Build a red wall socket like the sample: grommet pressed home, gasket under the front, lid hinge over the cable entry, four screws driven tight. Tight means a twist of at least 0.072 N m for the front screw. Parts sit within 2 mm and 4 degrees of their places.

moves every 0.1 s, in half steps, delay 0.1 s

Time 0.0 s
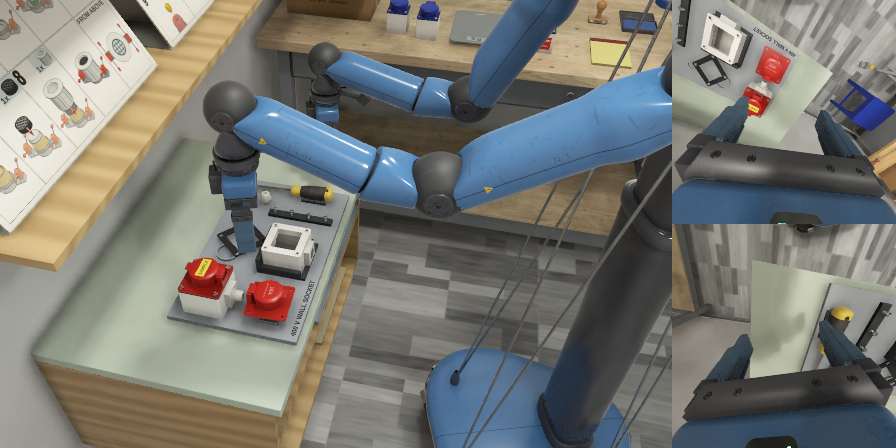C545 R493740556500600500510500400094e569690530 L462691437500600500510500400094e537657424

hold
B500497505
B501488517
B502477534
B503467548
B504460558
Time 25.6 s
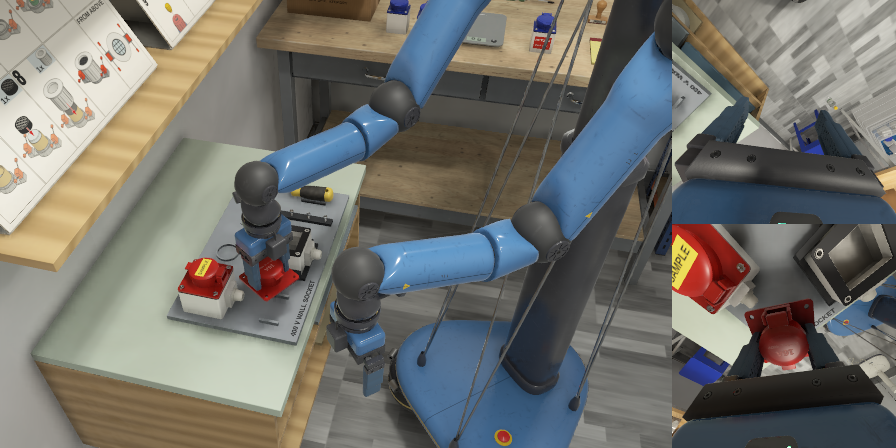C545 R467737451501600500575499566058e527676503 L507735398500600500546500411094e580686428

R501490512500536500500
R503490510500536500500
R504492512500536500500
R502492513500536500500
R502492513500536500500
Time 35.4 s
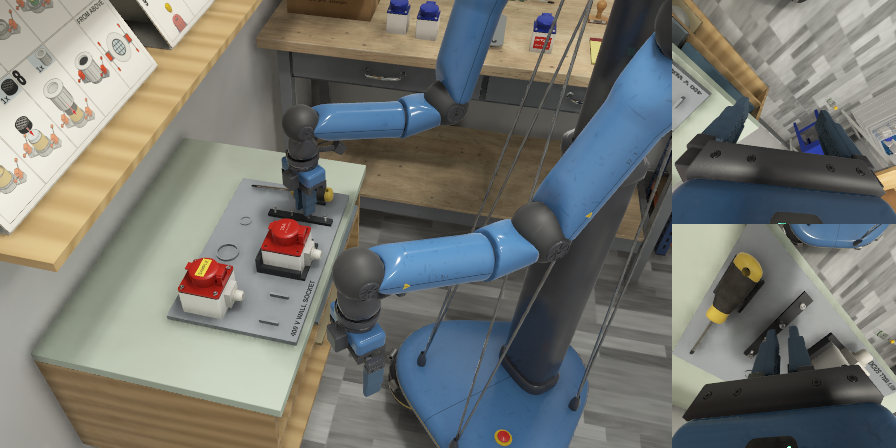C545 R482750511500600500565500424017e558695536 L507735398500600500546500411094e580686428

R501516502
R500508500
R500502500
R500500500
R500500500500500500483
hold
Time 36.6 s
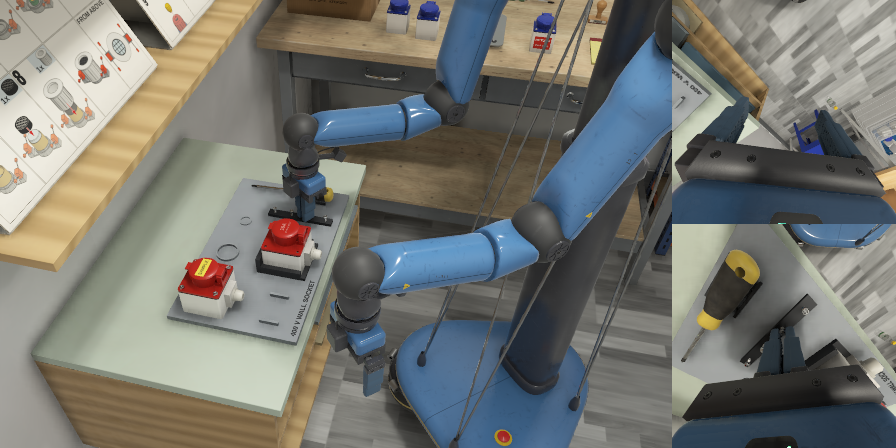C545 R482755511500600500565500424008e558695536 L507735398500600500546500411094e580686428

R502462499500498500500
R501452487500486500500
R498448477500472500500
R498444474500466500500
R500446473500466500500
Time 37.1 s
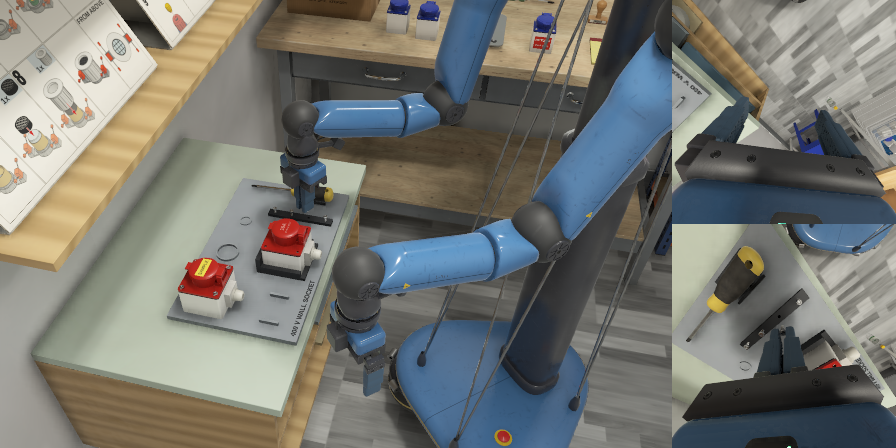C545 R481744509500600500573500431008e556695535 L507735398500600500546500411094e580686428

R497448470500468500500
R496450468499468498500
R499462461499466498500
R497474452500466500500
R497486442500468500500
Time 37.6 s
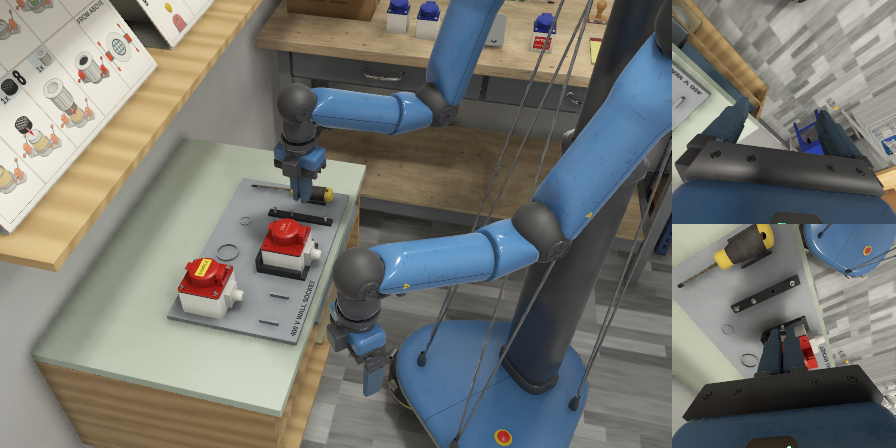C545 R481731500500600500591500458008e551694531 L507735398500600500546500411094e580686428

R498496437500468500500
R496500434500466500500
R496500434500466500500
R495498432500468500500
R495500436498470501500
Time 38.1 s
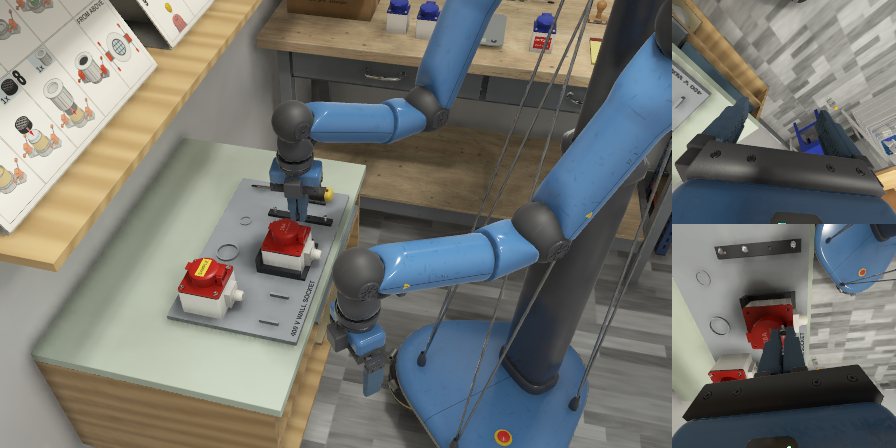C545 R480729482500600501599500490008e545691523 L507735398500600500546500411094e580686428

R499504458497480500500
R500510483499490498500
R499520488500494500500
R499528486500492500500
R502522489
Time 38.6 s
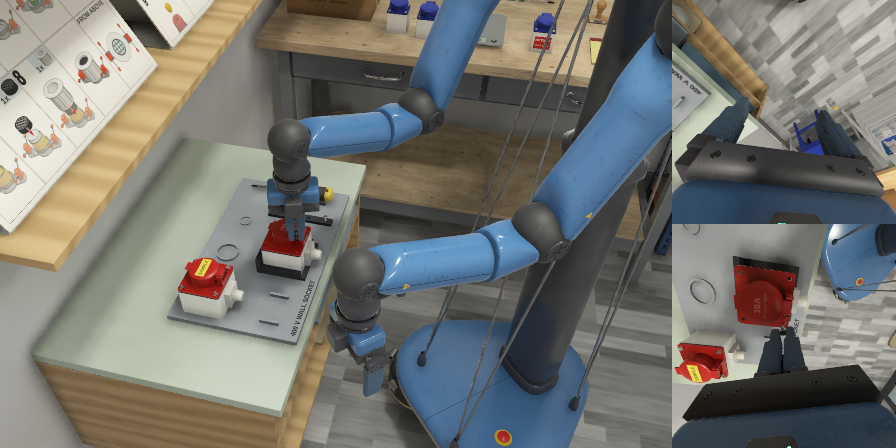C545 R479732472500600500600500507008e542689518 L507735398500600500546500411094e580686428

R501510494498498501500
hold
R500500500
hold
hold
hold
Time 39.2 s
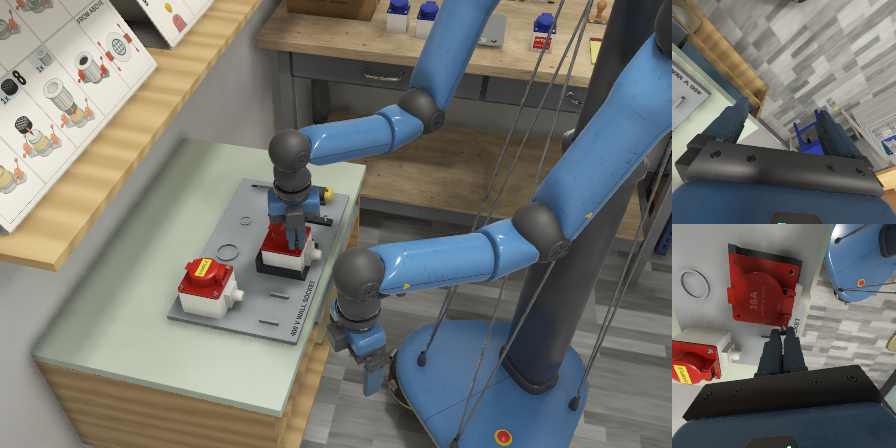C545 R479735470500600500600500510008e542689518 L507735398500600500546500411094e580686428

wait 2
R503508500
R503516500
R500514500500498500500
R500510500
R500512500
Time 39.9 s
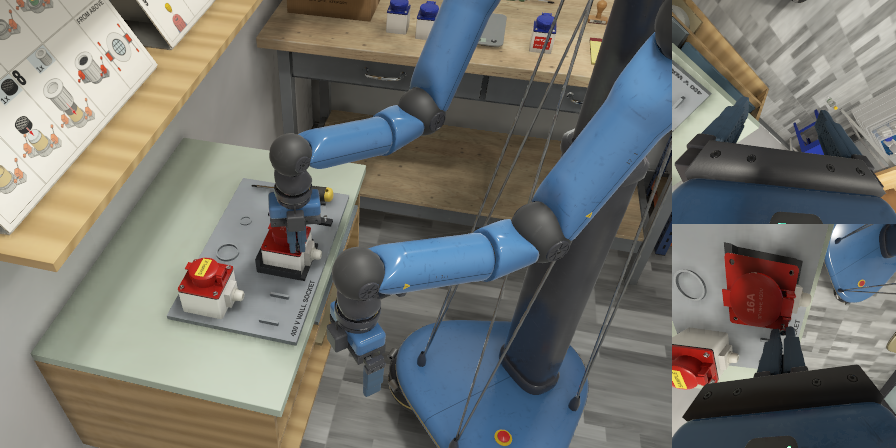C545 R479738470500600500599500510008e542689518 L507735398500600500546500411094e580686428

R500512500
R500506500
hold
hold
R500504500
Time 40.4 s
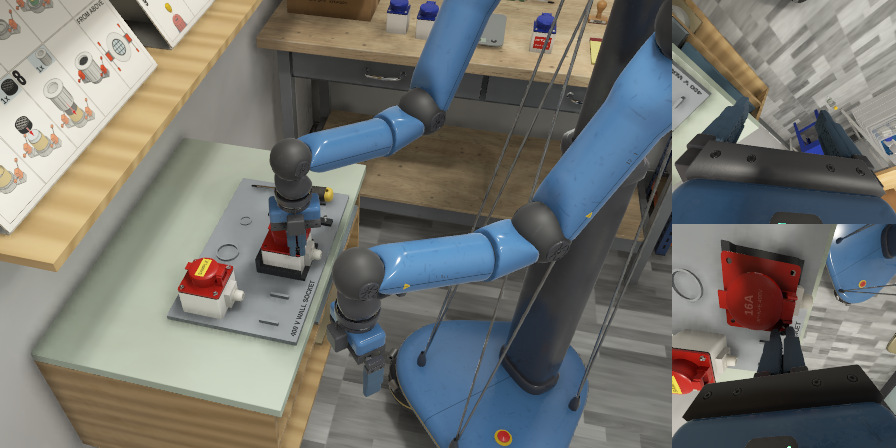C545 R479740470500600500599500510008e543689518 L507735398500600500546500411094e580686428

R500508500
R500508500
R500506500500500500510
R501504502500500500509
hold
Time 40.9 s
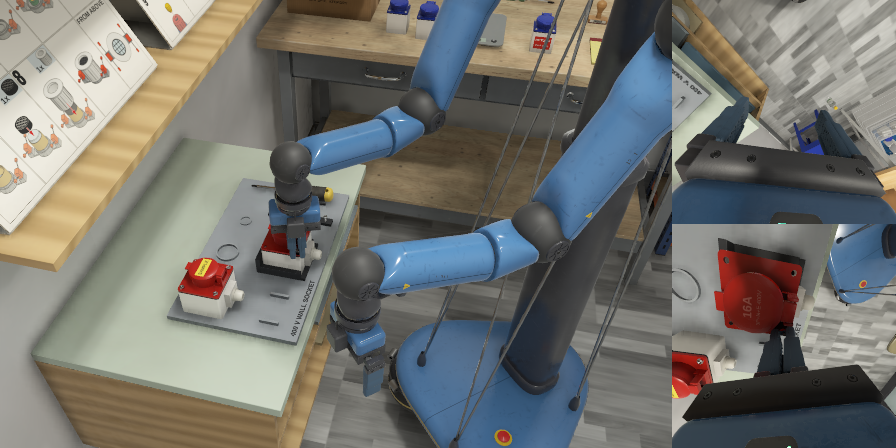C545 R479742470500600500599500510008e543689518 L507735398500600500546500411094e580686428

hold
hold
hold
R500494500
R502464499
R499436506500502500500
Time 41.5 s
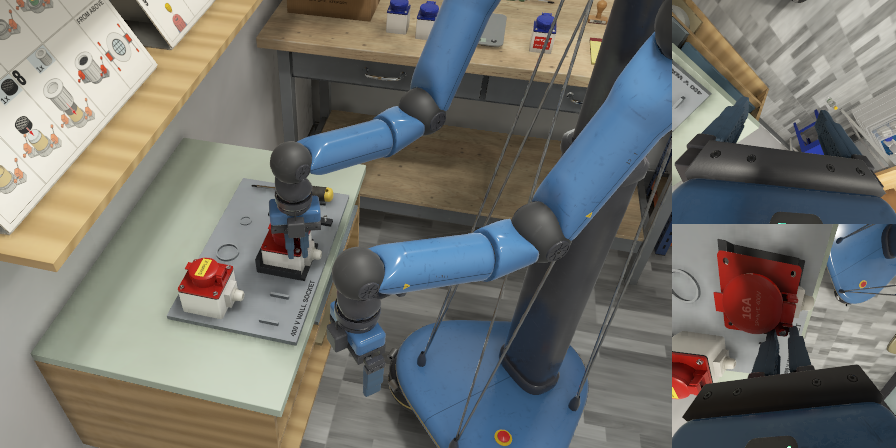C545 R479742470500600500599500510017e543689519 L507735398500600500546500411094e580686428

R485452541500512500500
R473484577502524499500
R467500594502528499500
R466502595500528500500
R467504594500528500500
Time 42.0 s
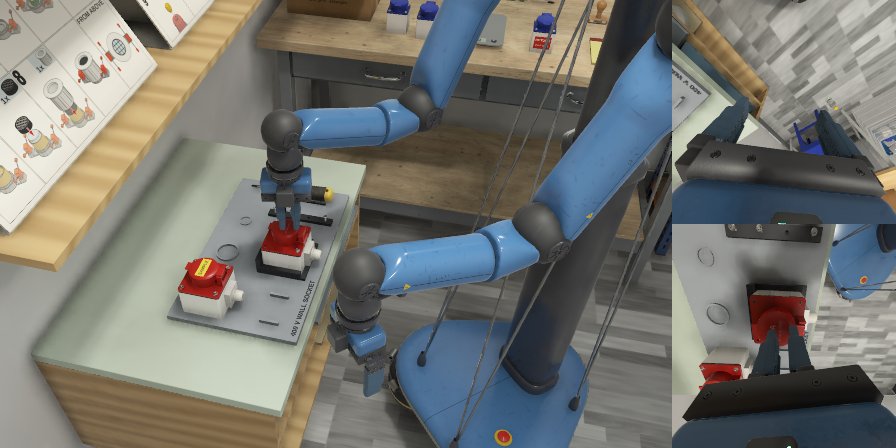C545 R474732484500600500600500496017e542690523 L507735398500600500546500411094e580686428

R469512590501528502500
R472532580501526502500
R477554569502524499500
R478564561502522499500
R480560554501518502500
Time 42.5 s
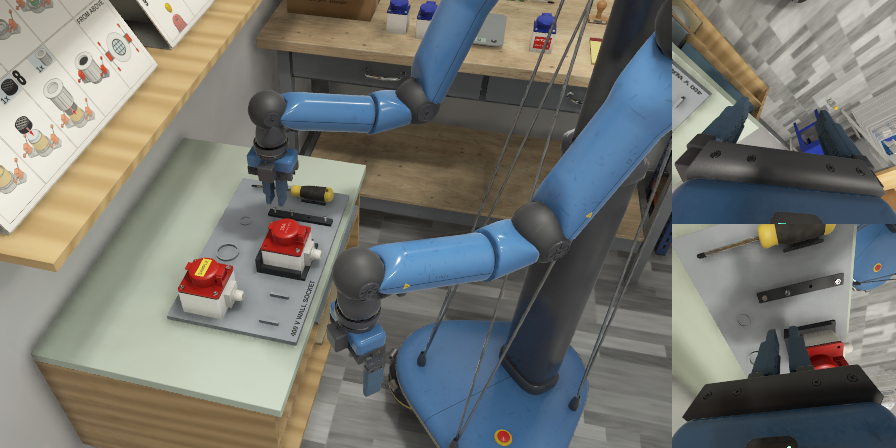C545 R466740507501600500595499470017e541691531 L507735398500600500546500411094e580686428

R489538536501512502500
R496516515
R498504504501502502500
hold
hold
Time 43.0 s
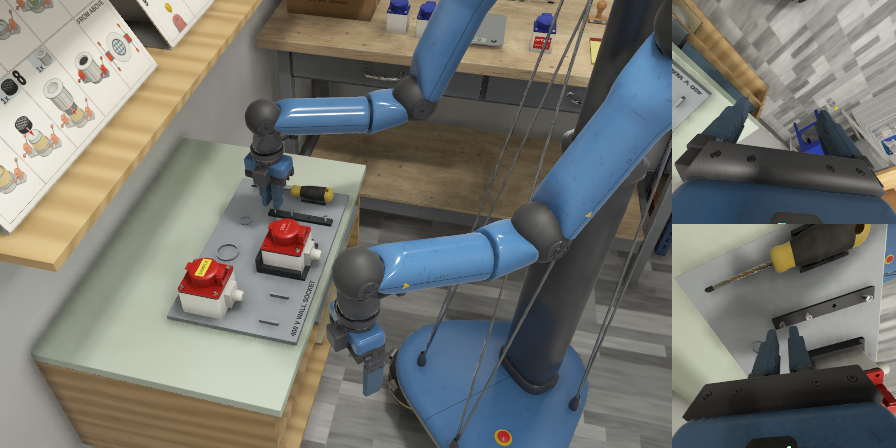C545 R463749516500600500592500461017e541691533 L507735398500600500546500411094e580686428

hold
R500500500
hold
hold
hold
R501514502
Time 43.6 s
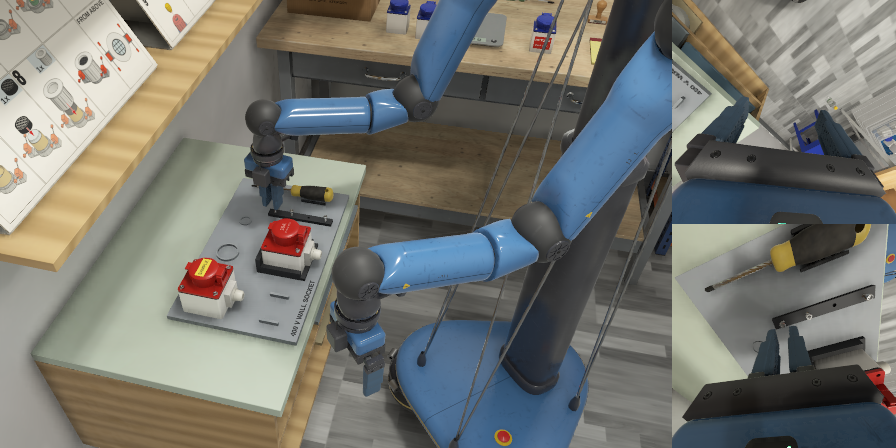C545 R463749516500600501592500461017e541691533 L507735398500600500546500411094e580686428

R500526503
R500524503
R500516500
R500510500
hold
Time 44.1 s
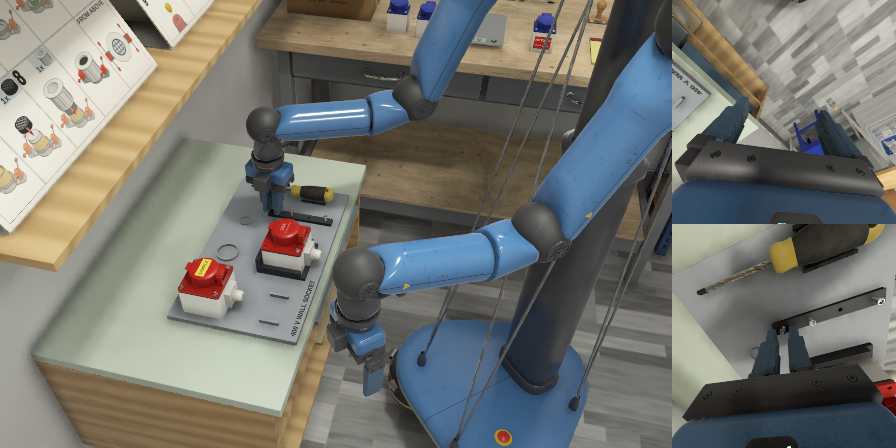C545 R463754516500600501592500461017e541691533 L507735398500600500546500411094e580686428

hold
R502498499499500498483
hold
R500500500
hold
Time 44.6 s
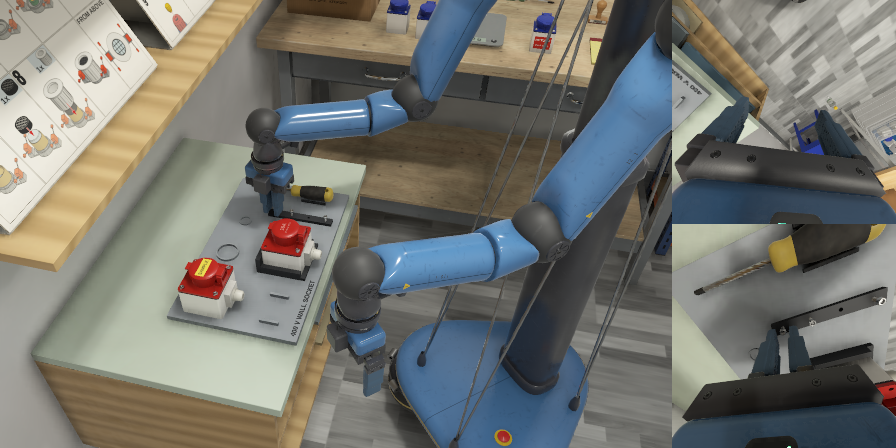C545 R463754516501600500592500461013e540691533 L507735398500600500546500411094e580686428

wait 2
R501498502
R501482502
R500460497501502502500
R499432478500514500500
R498414460500524500500
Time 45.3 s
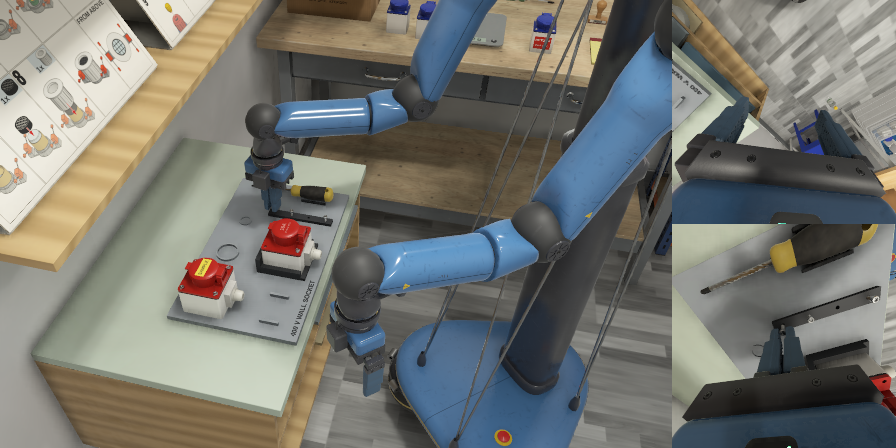C545 R463750516500600500592500460008e541691533 L507735398500600500546500411094e580686428

R496412448500530500500
R498422440500530500500
R496450424499528498500
R496480406499528498500
R496494396500528500500
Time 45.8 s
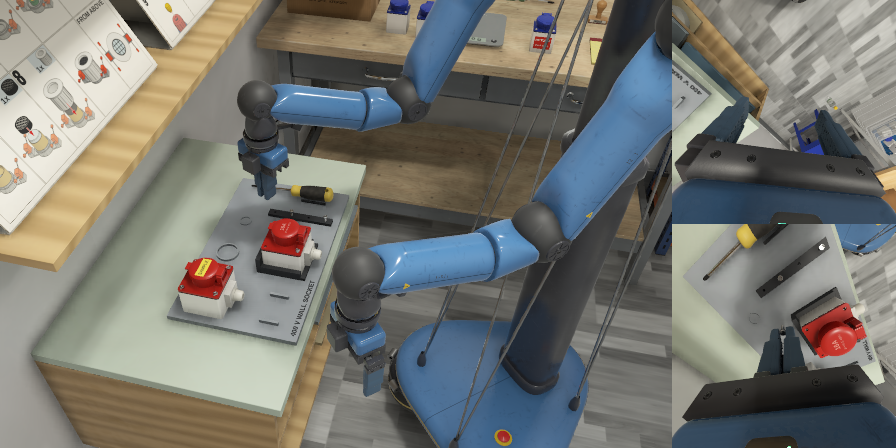C545 R462730500500600500578500438008e535688527 L507735398500600500546500411094e580686428

R495500402498526501500
R497504435498518501500
R500510470
R499520478498506501500
R498528474500508500500
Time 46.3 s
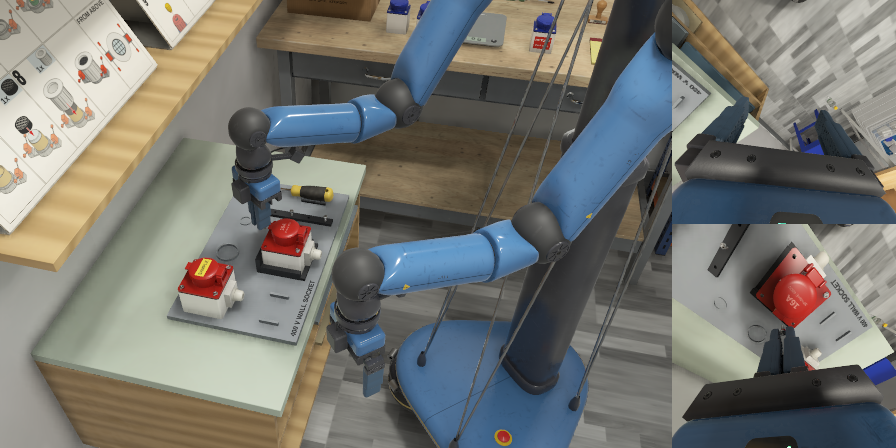C545 R461730479500600500565500424008e530684518 L507735398500600500546500411094e580686428

R500522480500506500500
R499510488
hold
R500500497
hold
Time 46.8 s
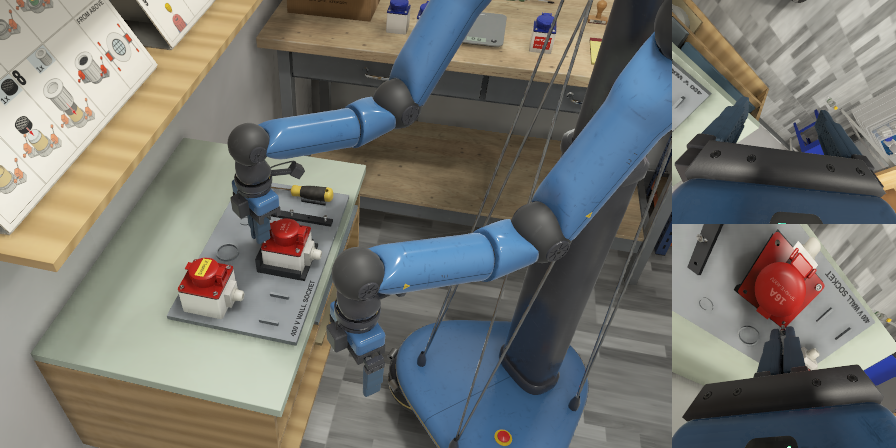C545 R461735475500600500561500421008e529683515 L507735398500600500546500411094e580686428

hold
hold
hold
hold
R501508502
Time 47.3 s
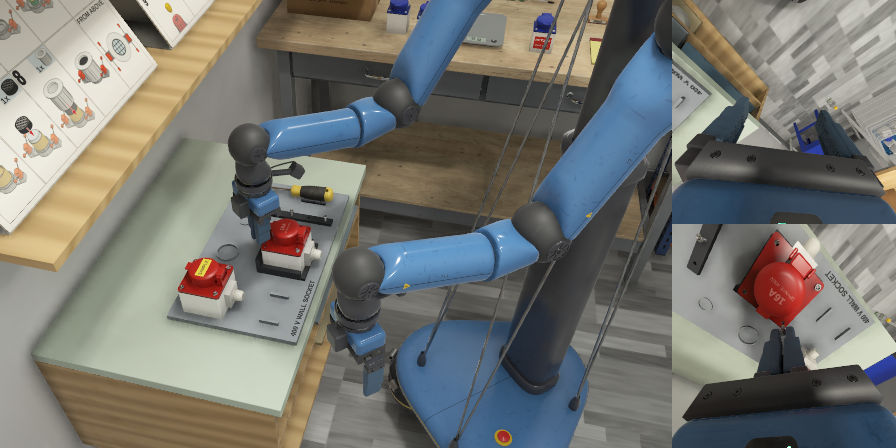C545 R461735475500600500561500421008e529683515 L507735398500600500546500411094e580686428

R501514502
R500514503
R498512501
R500512500
R502510499
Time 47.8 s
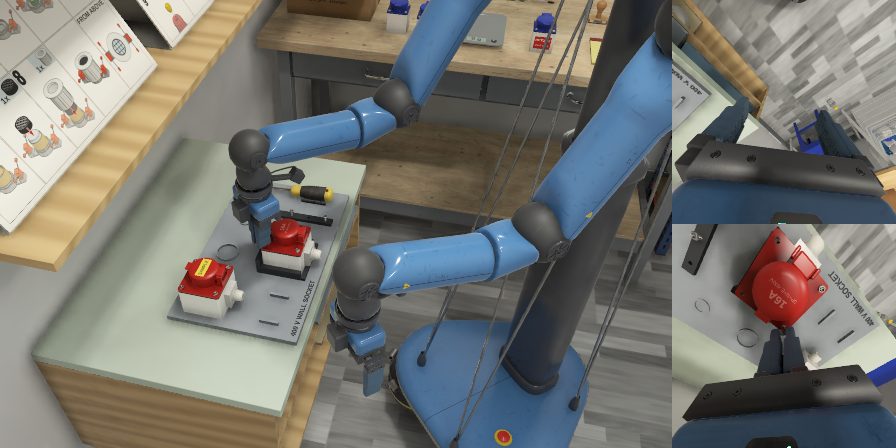C545 R461739475500600500561500421008e530683516 L507735398500600500546500411094e580686428

R502506499
R500502500
hold
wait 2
R500504500
R500508500
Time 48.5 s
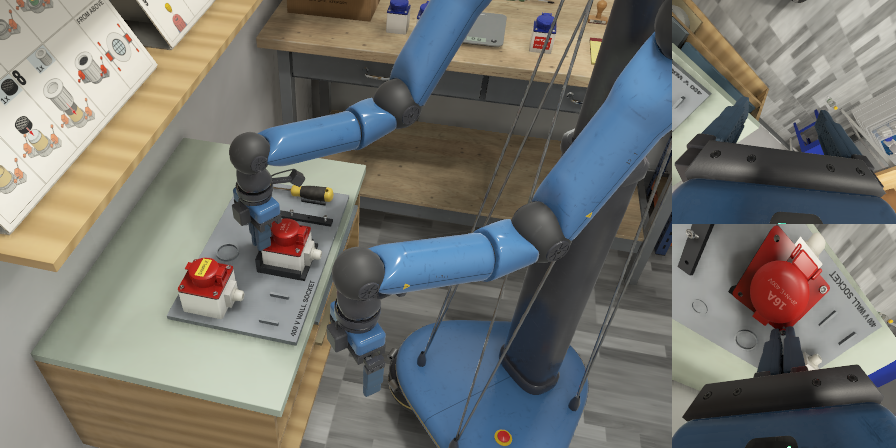C545 R461740475500600500561500421008e530683516 L507735398500600500546500411094e580686428

R500508500
R500506500500500500510
R501504502500500500509
hold
R502502499
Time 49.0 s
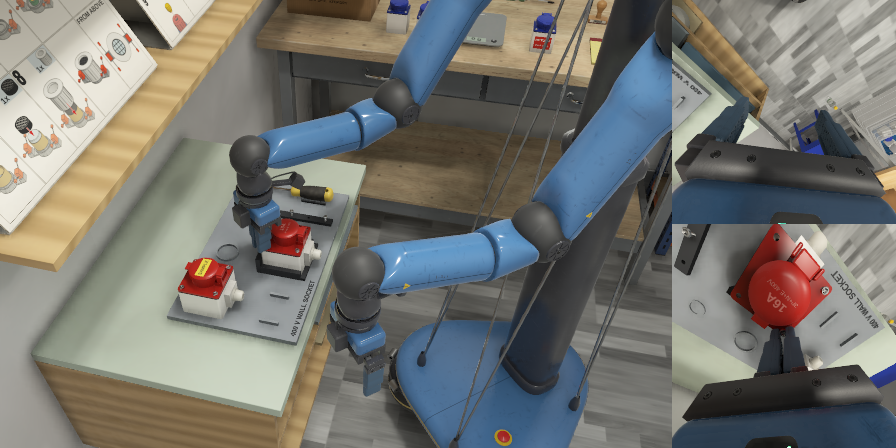C545 R461742475500600500561500421008e530683516 L507735398500600500546500411094e580686428

R500494500
R500462500
R502436503500502500500
R507452522500514500500
R512484543499528498500
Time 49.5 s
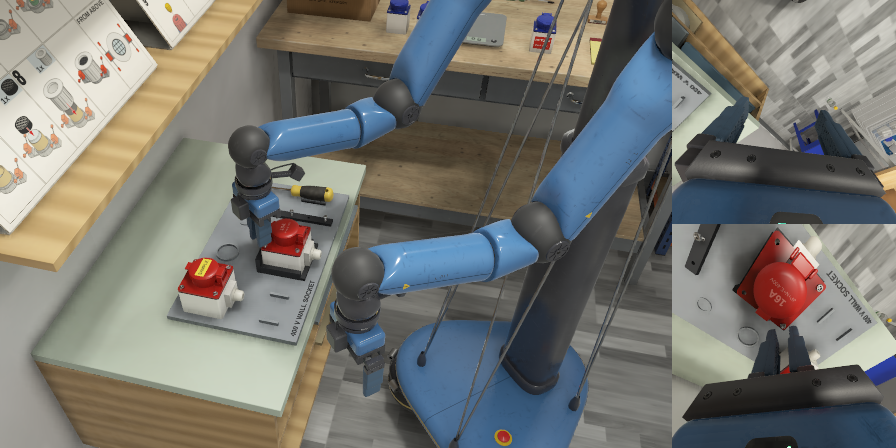C545 R461735475500600500561500421017e530683516 L507735398500600500546500411094e580686428

R515500554499534498500
R515502554500534500500
R515502554502536499500
R515500554502534499500
R515500554500534500500
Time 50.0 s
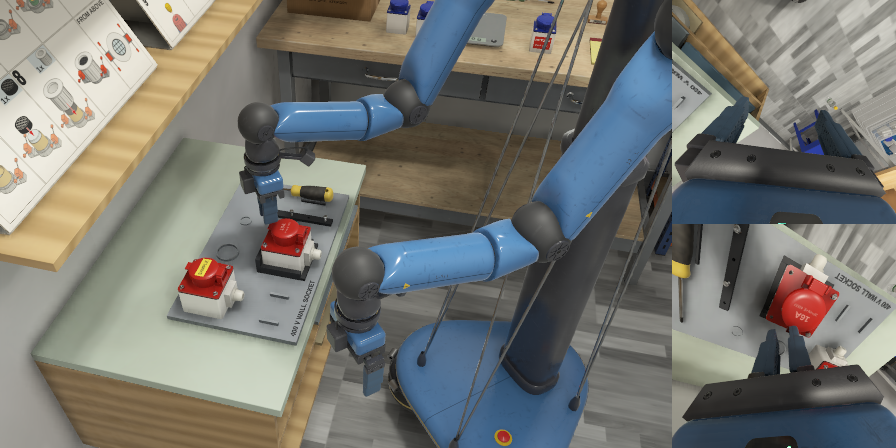C545 R464733489500600500534500406017e535687523 L507735398500600500546500411094e580686428

R515504554500534500500
R515514554500534500500
R514526552500534500500
R514540549502534499500
R514550549502534499500
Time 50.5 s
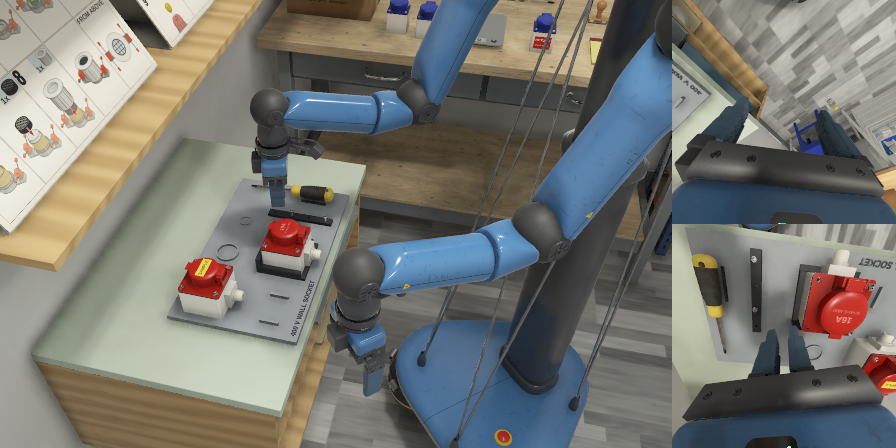C545 R468736504500600499501499400017e543691530 L507735398500600500546500411094e580686428

R513554548501532502500
R511550542501528502500
R507532527500518500500
R504514512500508500500
R502504503
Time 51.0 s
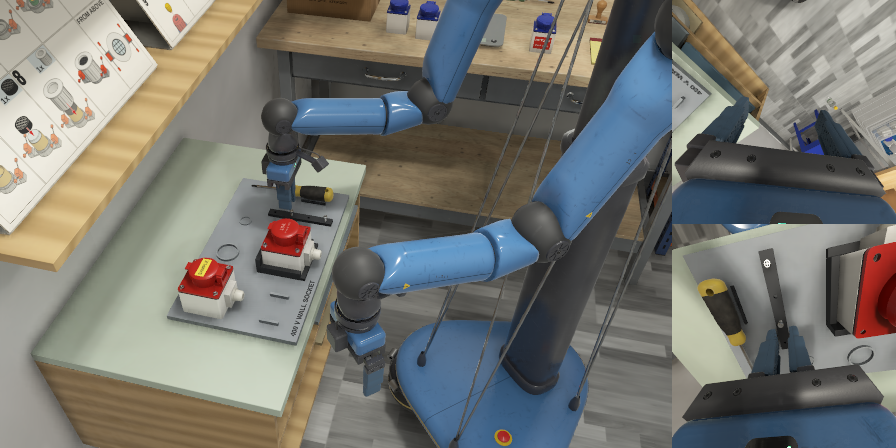C545 R471749515500600500474500403017e549693535 L507735398500600500546500411094e580686428

hold
R500498500500500500500
hold
hold
R500500500
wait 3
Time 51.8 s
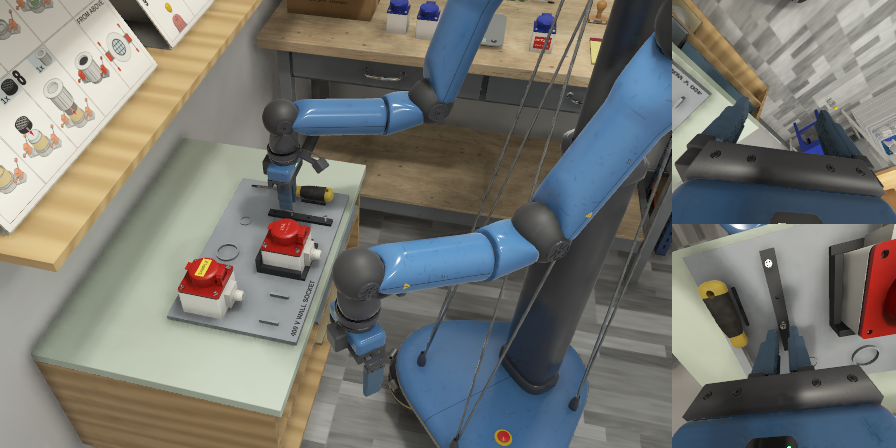C545 R472749516500600500473500404017e549694535 L507735398500600500546500411094e580686428

R500514500
R498526501
R500524503
R498516501
R500510500
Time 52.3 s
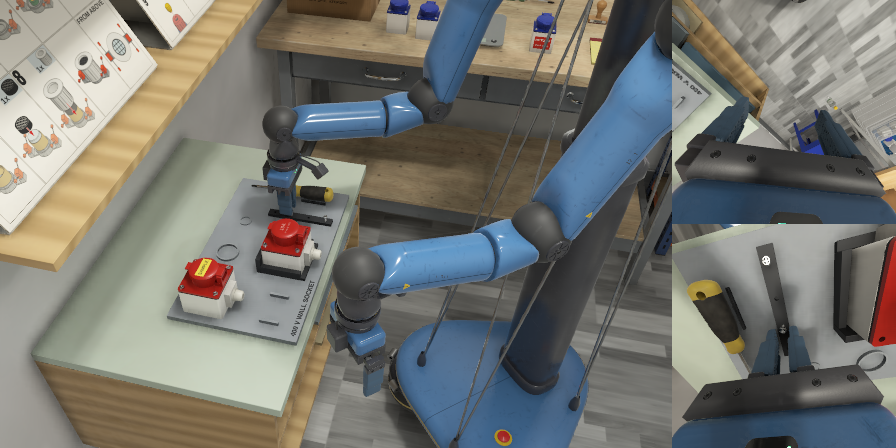C545 R471754516500600500473500404017e549694535 L507735398500600500546500411094e580686428

hold
hold
R503500500500500500483
hold
hold
hold
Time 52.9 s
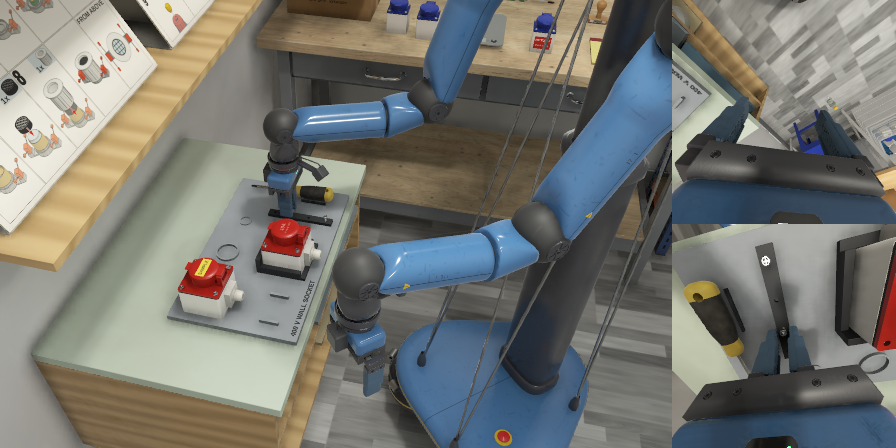C545 R471755516500600500473500404017e549694535 L507735398500600500546500411094e580686428

R500498500
hold
R500496500
R500480500
R500464500500504500500
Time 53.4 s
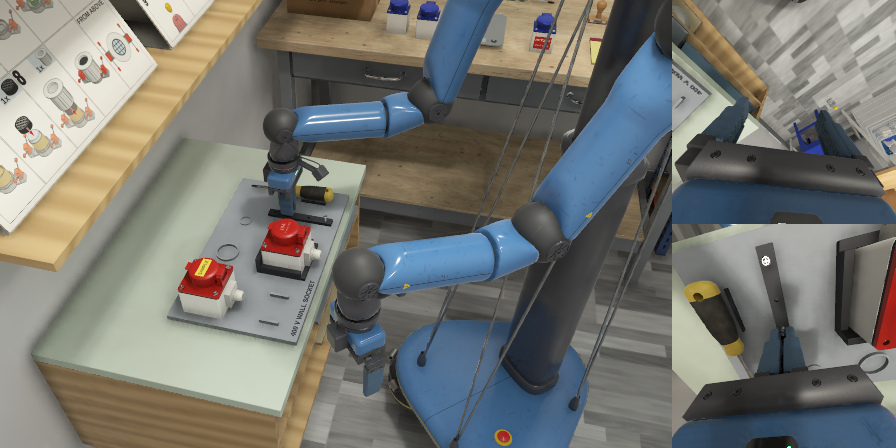C545 R471754516500600500473500404008e549694535 L507735398500600500546500411094e580686428

R500464493500516500500
R497470485500528500500
R494472482500534500500
R495474484500534500500
R495474484500534500500
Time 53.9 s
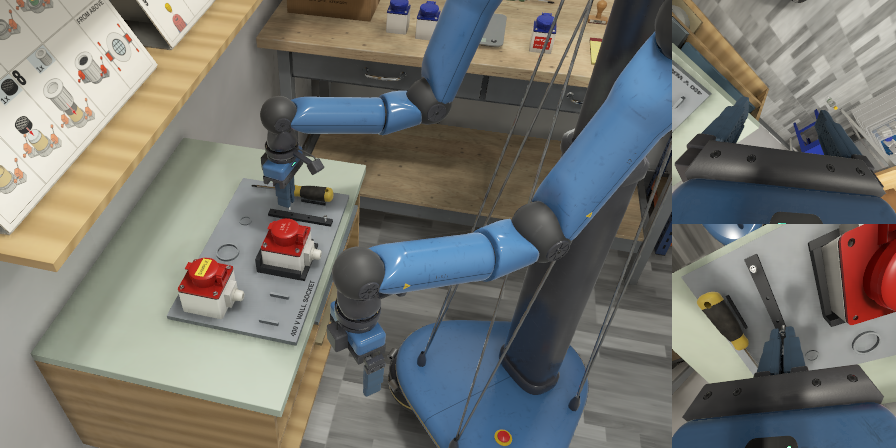C545 R471746513500600500456500410008e548693534 L507735398500600500546500411094e580686428

R494474482500534500500
R495472479500534500500
R496474478500534500500
R494478475500534500500
R491482472500534500500
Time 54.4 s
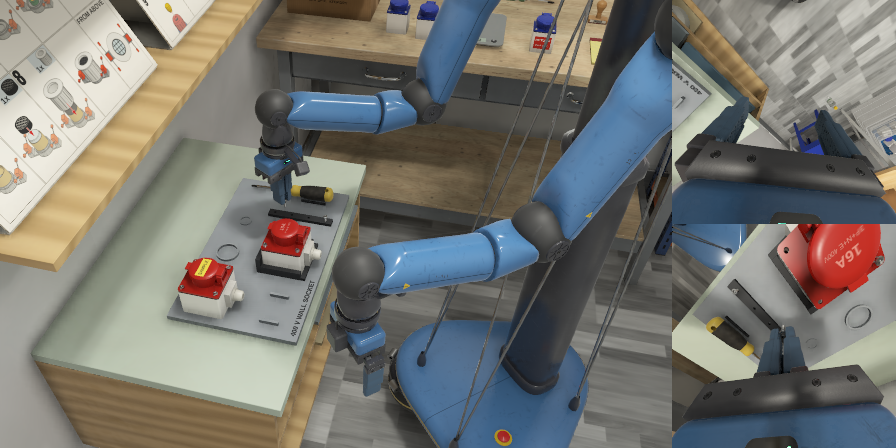C545 R469738508500600500429500430008e545692532 L507735398500600500546500411094e580686428

R492490469500532500500
R492496466498532501500
R492498462498532501500
R490500463499530498500
R493500473499520498500
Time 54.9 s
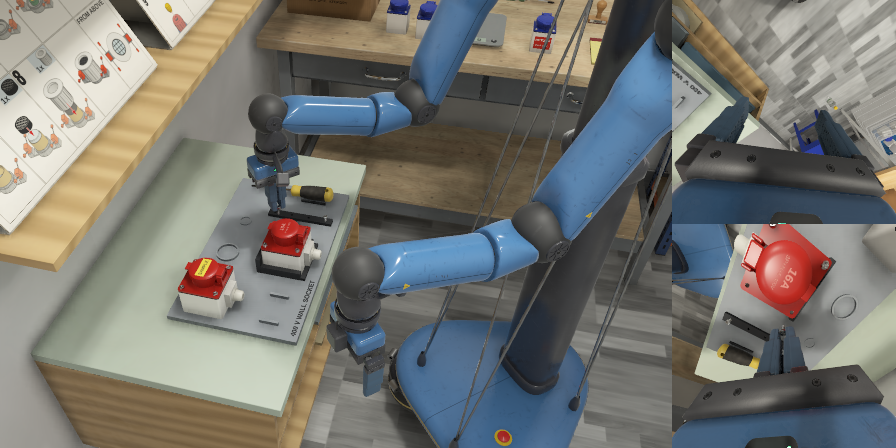C545 R467736499500600500410500456008e540690528 L507735398500600500546500411094e580686428

R496500488500508500500
hold
R500500500
hold
hold
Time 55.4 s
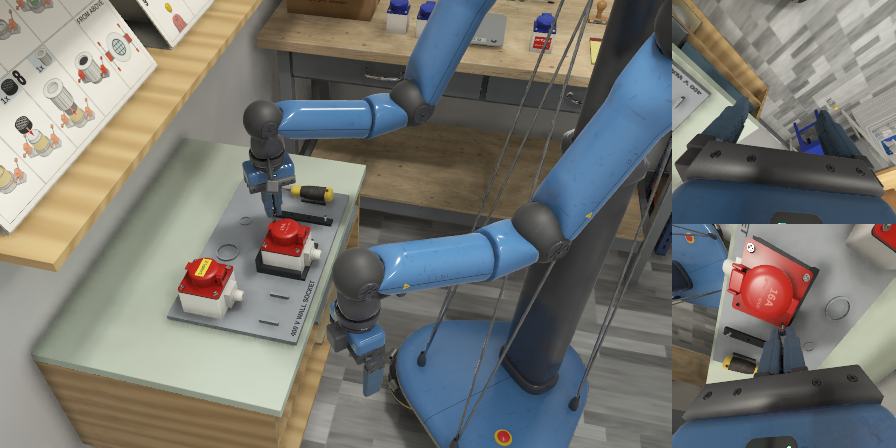C545 R466736495500600500407500464008e538689526 L507735398500600500546500411094e580686428

hold
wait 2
R502504499
R502508499
R502508499
R500508500
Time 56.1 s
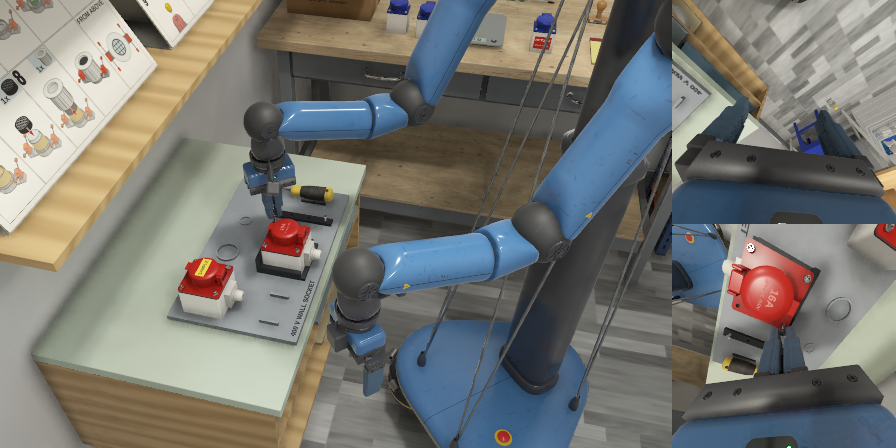C545 R466737495500600500407500464008e538689526 L507735398500600500546500411094e580686428

R500512500
R501512502
R501508502
R500502500
hold
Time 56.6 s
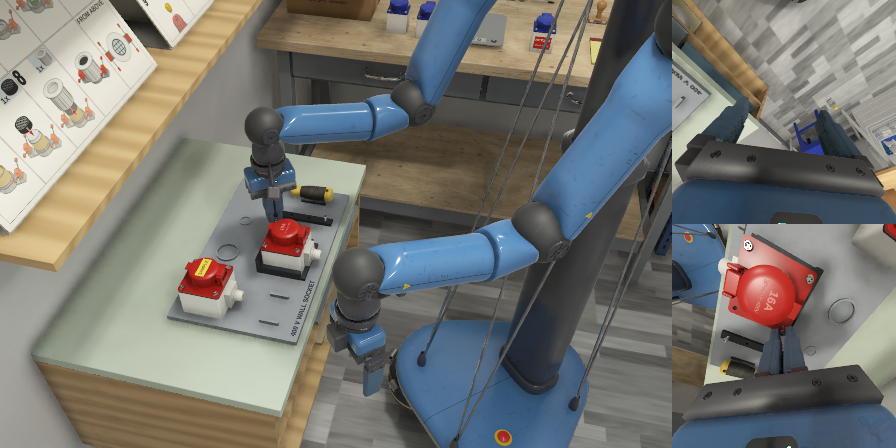C545 R466740495500600500407500464008e539689526 L507735398500600500546500411094e580686428

hold
R500504500
R500508500
R500508500
R500506500500502500510
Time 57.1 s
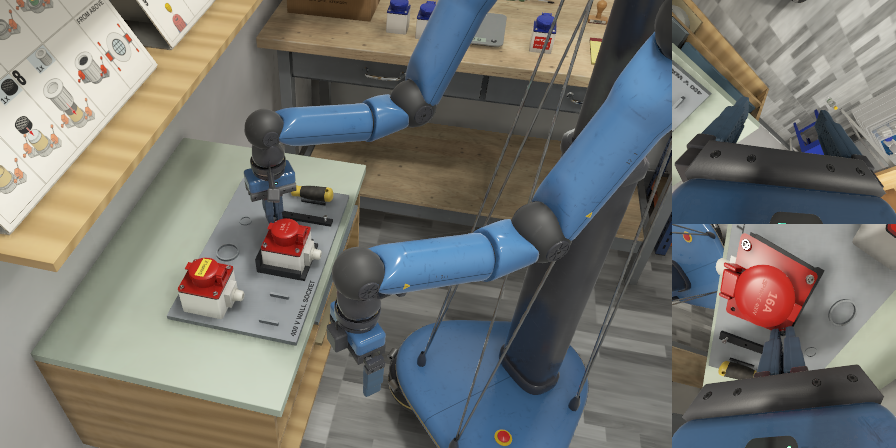C545 R466741495500600500407500464008e539689526 L507735398500600500546500411094e580686428

R500502500500502500509
R500500500
hold
R502498499
R502484499
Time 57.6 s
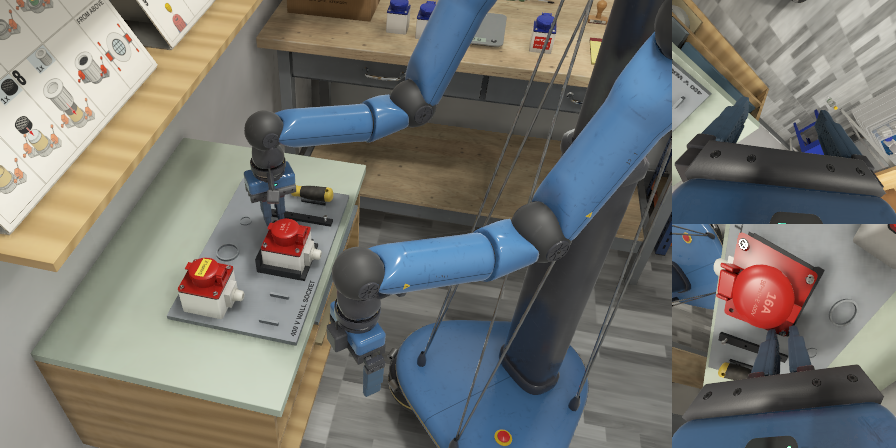C545 R466742495500600500406500465017e539689526 L507735398500600500546500411094e580686428

R505472504500502500500
R530480520500512500500
R556496536500524500500
R566510543500530500500
R566518543500532500500
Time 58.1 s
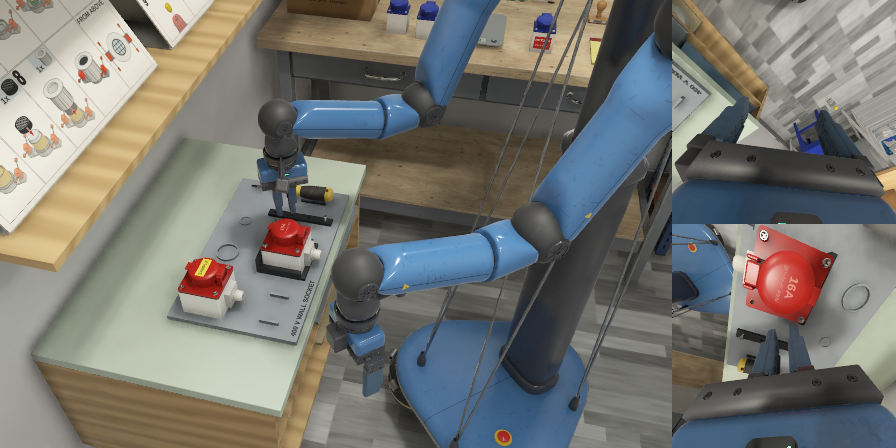C545 R474738500500600500403500477017e545692529 L507735398500600500546500411094e580686428

R561528539500532500500
R557536537500530500500
R553538535500528500500
R547534530502526499500
R531520519502518499500
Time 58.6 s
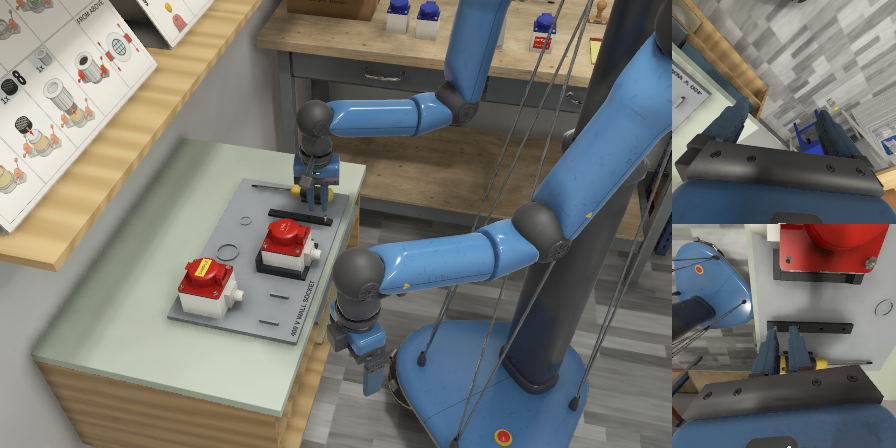C545 R490747510500600500400500506017e563696537 L507735398500600500546500411094e580686428

R514508509500508500500
R504502502
hold
R500500500
hold
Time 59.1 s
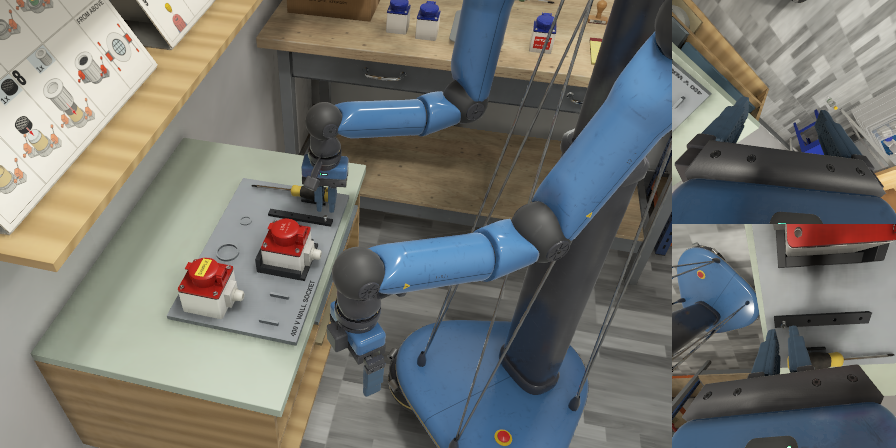C545 R493749512500600500401500512017e568696539 L507735398500600500546500411094e580686428

hold
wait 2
R500514500
R500528500
R500526500
R498516501
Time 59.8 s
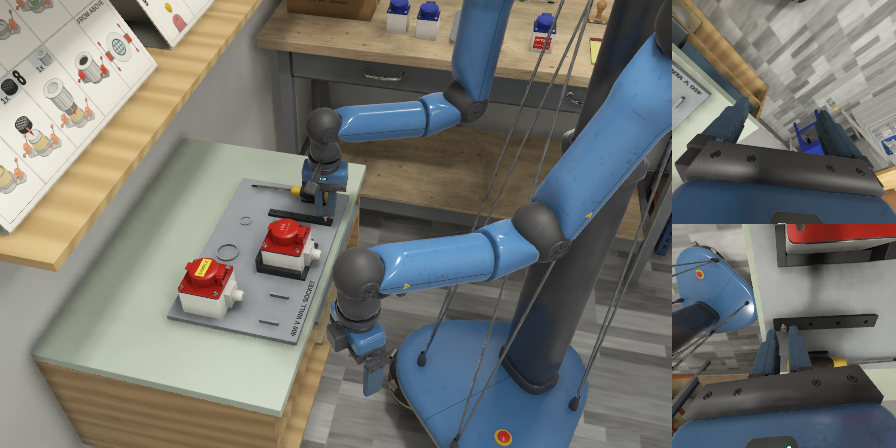C545 R493753512500600500401500512017e568696539 L507735398500600500546500411094e580686428

R500508500
hold
hold
R500500500500500500483
hold
hold
